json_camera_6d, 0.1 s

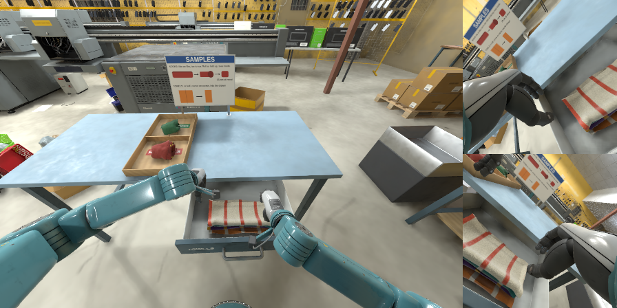R 118 191 547, 0 49 87, -1 -87 49, 38, tips 15 20 124, 21 73 125, 4 73 126. L -109 136 555, 0 74 67, 2 67 -74, 45, tips 15 -16 124, 21 -77 125, 4 -77 125. Base. Head 0 42. Camera 1382, 0 -74 -67
{"right": {"position": [0.118, 0.191, 0.547], "rotation": [-1.000, 0.010, -0.005, -0.011, -0.870, 0.492], "gripper": 0.038, "thumb": [0.015, 0.020, 0.124], "index": [0.021, 0.073, 0.125], "middle": [0.004, 0.073, 0.126]}, "left": {"position": [-0.109, 0.136, 0.555], "rotation": [1.000, -0.009, 0.015, 0.017, 0.673, -0.740], "gripper": 0.045, "thumb": [0.015, -0.016, 0.124], "index": [0.021, -0.077, 0.125], "middle": [0.004, -0.077, 0.125]}, "base": [0.000, 0.000, 0.000], "head": [-0.001, 0.735]}

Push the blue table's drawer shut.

{"right": {"position": [0.111, 0.193, 0.540], "rotation": [-1.000, 0.010, -0.005, -0.011, -0.895, 0.446], "gripper": 0.038, "thumb": [0.016, 0.020, 0.124], "index": [0.021, 0.073, 0.125], "middle": [0.004, 0.074, 0.126]}, "left": {"position": [-0.118, 0.123, 0.550], "rotation": [1.000, -0.009, 0.017, 0.018, 0.672, -0.740], "gripper": 0.045, "thumb": [0.015, -0.016, 0.124], "index": [0.022, -0.077, 0.125], "middle": [0.004, -0.077, 0.125]}, "base": [0.000, 0.000, 0.000], "head": [0.001, 0.733]}
